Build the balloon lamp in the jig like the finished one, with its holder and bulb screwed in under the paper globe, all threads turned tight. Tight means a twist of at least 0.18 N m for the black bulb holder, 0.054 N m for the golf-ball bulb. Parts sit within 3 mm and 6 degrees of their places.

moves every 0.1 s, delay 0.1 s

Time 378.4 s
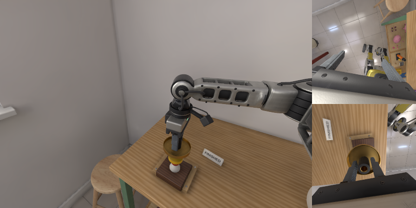C528 R521588337500600500456500410039e590534315 L417541251500600500590500545110e380514196

R500500500500500500480
hold
hold
hold
R500500500500504500500
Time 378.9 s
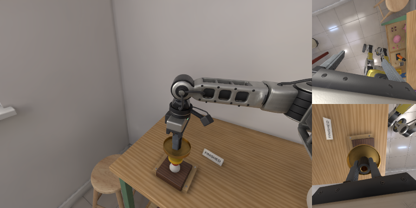C528 R521588337500600500456500410029e590534315 L417541251500600500590500545110e380514196

R500500500500523500500e501496499
R500500500500544500500
R500500500500554500500
R500500500500556500500
R500500500500556499500
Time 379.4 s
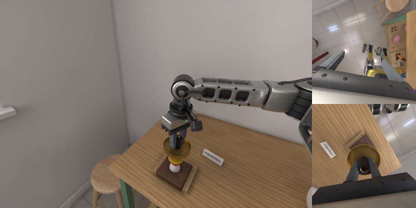C528 R521588337500600500407500464029e590533315 L417541251500600500590500545110e380514196

R500500500500556499500e500498500
R500500500500557499500
R501500500500557499500
R501500500500556499500
R501500500500556499500e500499500
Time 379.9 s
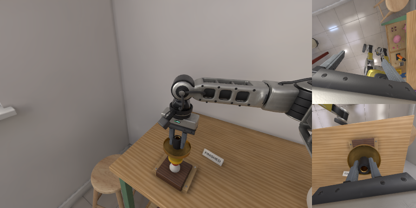C528 R521588337500600500422499562029e590533315 L417541251500600500590500545110e380514196

R501500500499556499500
R501500500499557499500
R501500500499557499500
R501500500499556499500e499496500
R501500500499556499500
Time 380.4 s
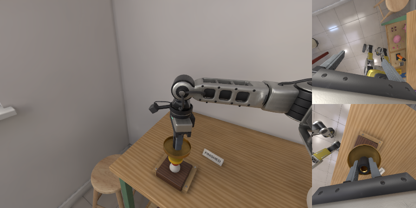C528 R521588337499600500515500599029e590533315 L417541251500600500590500545110e380514196

R500500499499557499500
R500500499499557499500
R500500499499556500500
R501500500499556500500
R500500500500556500500e500498500
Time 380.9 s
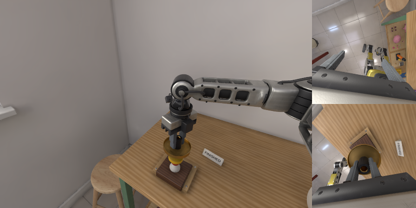C528 R521588337500600500593500537029e590533315 L417540251500600500590500545110e380514196

R500500500500556500500
R500500500500556500500
R500500500500557500500
R500500500500557500500e501497499
R500500500500556500500
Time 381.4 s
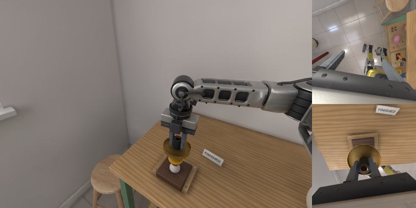C528 R521588337500600500579500438029e590532315 L417541251500600500590500545110e380514196

R500500500500556500500
R500500500500556500500
R500500500500553500510
R500500500500534500500
hold
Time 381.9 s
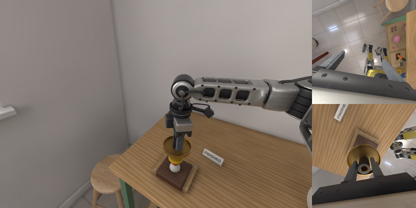C528 R521588337500600500500500400039e590532315 L417540251500600500590500545110e380514196

hold
hold
hold
R500500500500477500500
R500500500500454500500e500498500
R500500500500445500500
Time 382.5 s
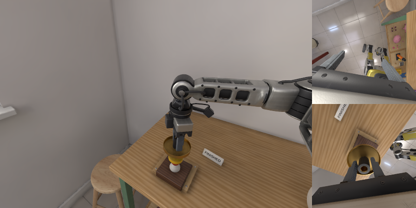C528 R521588337500600500531500405039e590532315 L417540251500600500590500545110e380514196

R500500500500444500500
R500500500500443500500
R500500500500443500500
R500500500500444500500e499497500
R500500500500444500500
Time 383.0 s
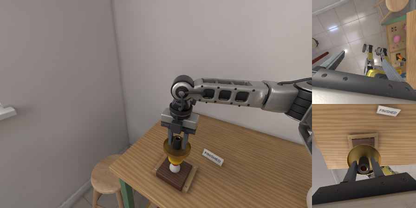C528 R521588337500600500598500479039e590533315 L417541251500600500590500545110e380514196

R500500500500444501500
R500500500500444501500
R500500500500444500500
R500500500500444500500
R500500500500443500500e499497500
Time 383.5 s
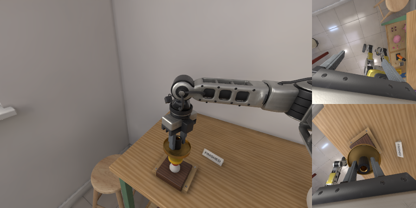C528 R521588337500600500568500574039e590533315 L417541251500600500590500545110e380514196

R500500500500443500500
R500500500500444500500
R500500500500444500500
R500500500500444501500
R500500500500444501500
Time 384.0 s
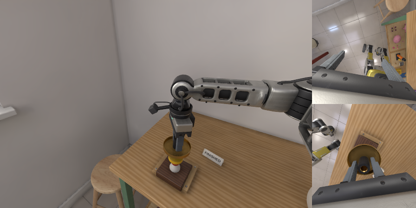C528 R521588337500600500470500595039e590533315 L417541251500600500590500545110e380514196

R500500500500444500500e499497500
R500500500500444500500
R500500500500444500500
R500500500500444500500
R500500500500443500500
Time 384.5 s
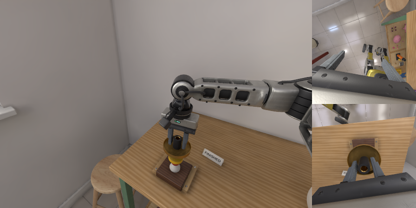C528 R521588337500600500403500523039e590533315 L417540251500600500590500545110e380514196

R500500500500443500500
R500500500500444500500e499497500
R500500500500444500500
R500500500500444500500
R500500500500447500500
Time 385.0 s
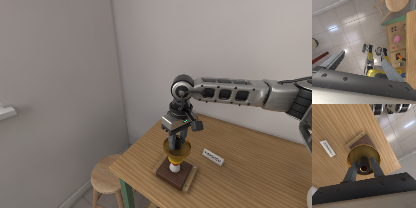C528 R521588337500600500431500427039e590533315 L417540251500600500590500545110e380514196

R500500500500467500500
R500500500500488500500
hold
R500500500500500500480
hold
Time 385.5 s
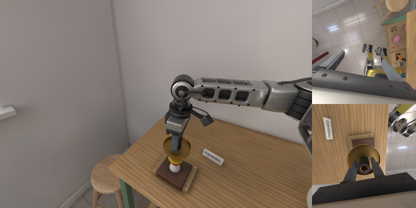C528 R521588337500600500456500410029e590533315 L417540251500600500590500545110e380514196

hold
hold
R500500500500504500500
R500500500500522500500
R500500500500542500500
R500500500500551500500e499497500
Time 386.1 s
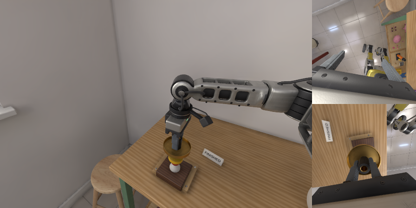C528 R521588337500600500437500422029e590533315 L417540251500600500590500545110e380514196

R500500500500553500500
R500500500500554500500
R500500500500554500500
R500500500500553500500
R500500500500553500500
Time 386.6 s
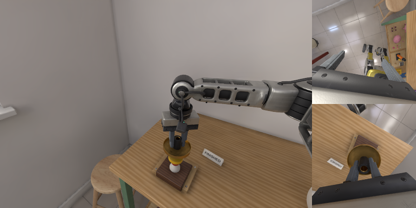C528 R521588337500600500400500509029e590533315 L417541251500600500590500545110e380514196

R500500500500553500500e499498500
R500500500500553500500
R500500500499554500500
R500500500499554500500
R501500500500554499500
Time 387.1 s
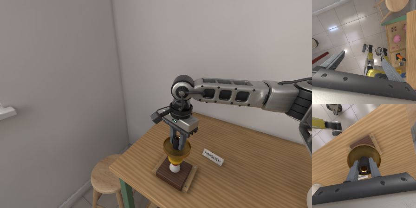C528 R521588337500600500453500588029e590533315 L417541251500600500590500545110e380514196

R501500500500553499500e499496500
R501500500499553499500
R500500500499554500500
R500500500499554500500
R500500500499553499500
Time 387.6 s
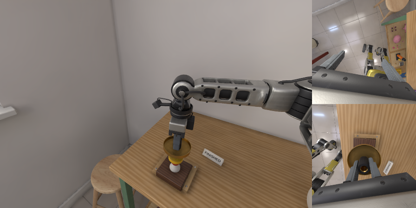C528 R521588337500600500548500588029e590533315 L417540251500600500590500545110e380514196

R500500500499553500500
R500500500500554500500e499497500
R500500500500554500500
R501500500500554500500
R501500500500554500500
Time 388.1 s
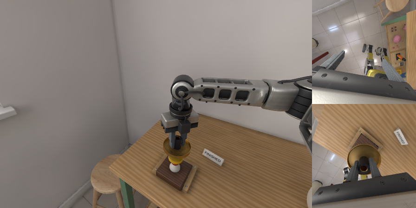C528 R521588337500600500600500510029e590532315 L417540251500600500590500545110e380514196

R501500500500555499500
R501500501500555500500
R501500500500554500500e499498500
R501500500500555499500
R500500500499551499500
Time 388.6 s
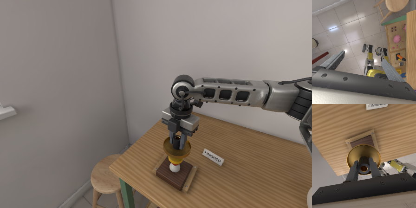C528 R521588337500600501563501422030e590532315 L417540251500600500590500544110e380514196

R500500499499532500500
R500500500500513500500
hold
hold
R500500500500501500510
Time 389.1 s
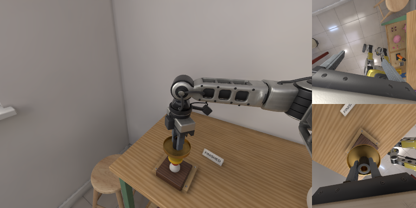C528 R521588337500600500529500404029e590533315 L417541251500600500590500545110e380514196

hold
hold
hold
R500497500
R500483500
R503469500
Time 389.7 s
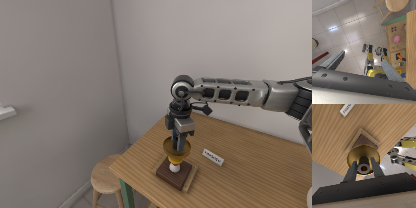C528 R521587337500600500528500404039e590532315 L417541251500600500590500545110e380514196

R517471503500499500500
R534482507500498500500
R547491510500497500500
R551496511500497500500
R553498510500497500500
